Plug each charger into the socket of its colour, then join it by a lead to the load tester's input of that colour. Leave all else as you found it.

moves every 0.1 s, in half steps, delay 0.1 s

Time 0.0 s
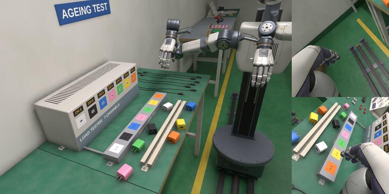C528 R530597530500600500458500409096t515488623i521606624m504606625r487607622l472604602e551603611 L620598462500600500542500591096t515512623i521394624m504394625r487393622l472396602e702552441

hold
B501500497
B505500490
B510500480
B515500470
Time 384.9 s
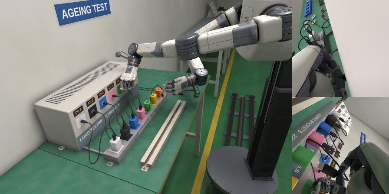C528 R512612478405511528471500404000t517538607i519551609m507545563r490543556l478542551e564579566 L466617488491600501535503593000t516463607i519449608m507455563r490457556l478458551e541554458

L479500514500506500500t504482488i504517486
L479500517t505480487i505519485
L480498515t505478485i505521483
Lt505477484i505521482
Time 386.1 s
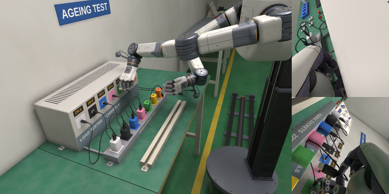C528 R511613478405511528471500404000t517538607i519551609m507545563r490543556l478542551e565579566 L465617488490600501538503592000t516462606i519447607m507455565r490458559l478459552e541554457

R498498499 L500494500t501509503r500501503
R481494498500504503500 L504476498t500504500i499497500m500500502r500500502
R461490498500508503500e489488481 L506454492t500500499i500501500m500501504r500500501
R447488496500510503500 L513438474t500498499
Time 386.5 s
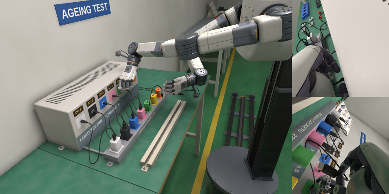C528 R510612478405511529471500404000t517538607i519551609m507545563r490543556l478542551e564579565 L465616488491600501538503592013t518473608i517434607m506455571r490460565l479461559e541553457

R445492495500512503500 L519440454500496500500i500501500m500500502e485466422
R445502495500512503500 L524454427502492501500e489470397
R450508496500512503500 L529470408503490500500e495484389
R454514497502510501500 L531478395503490500500e505492380
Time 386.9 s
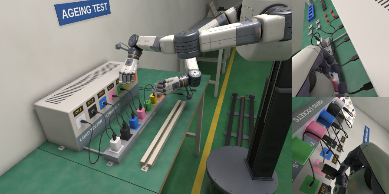C528 R500611478407509536463500407000t517538607i519551609m507545563r490543556l478542551e562578560 L468604480489599501536503593010t518471607i518435608m506456574r490460566l479461559e538547442

R461514495502508501500 L531478392503490500500e512494387
R478510496502504501500 L531478395502488501500e519490395
L530478397502488501500
L529480401502490501500
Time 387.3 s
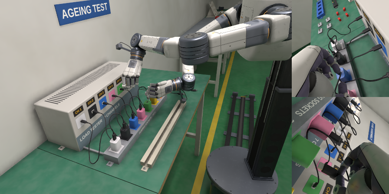C528 R492613477409507542458500409000t517538607i519551609m507545563r490543556l478542551e562578554 L474600460489599502529501596010t518471607i517435608m506456574r490460566l479461559e540546420

L530480404501490498500
L524484420501492498500
L517488440500494500500
R499500502 L509494466500496500500
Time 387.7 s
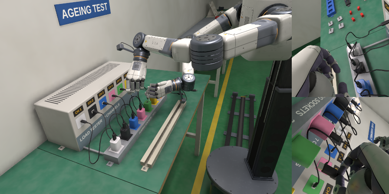C528 R492613477409507542458500409000t517538607i519551609m507545563r490543556l478542551e562578554 L480596441488599503523500597010t518471607i517435608m506456574r490460566l479461559e546544403

R499500502
hold
hold
hold
